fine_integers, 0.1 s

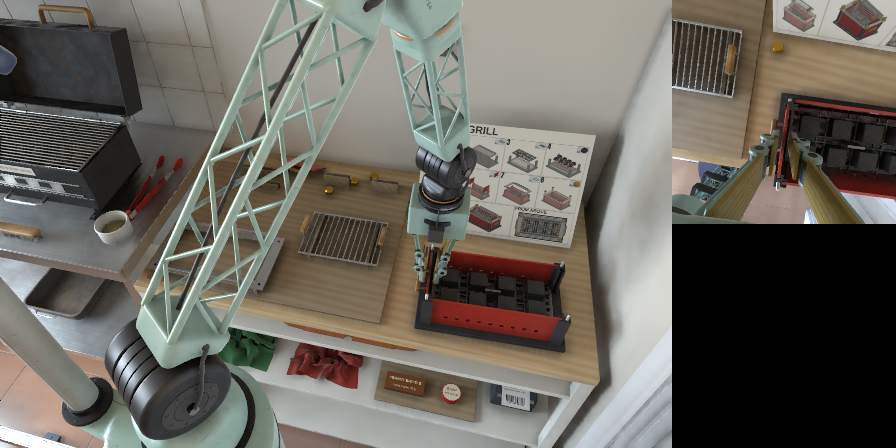R 564 -260 110, 0 0 -100, 20 -98 0, 19. Base. Camera -176 -402 1054, 61 32 -72, 41 -91 -5
56389,-25970,10984,-31217,-3087,41,1896,0,0,0

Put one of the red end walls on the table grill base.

56389,-25972,10923,-31213,-3082,27,2200,-4,19,3
